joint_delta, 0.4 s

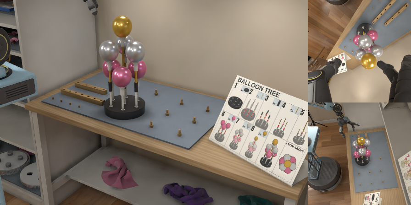R joints -17 -1 -2 123 -29 48 -15, 578 37 533, 31 -28 -91, 67 74 0, 105, tips 0 -66 176, 30 122 159, 0 63 178, -30 125 157. Torso joints 610. Camera -535 -1323 910, 67 61 -43, 68 -74 0

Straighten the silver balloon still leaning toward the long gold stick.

done
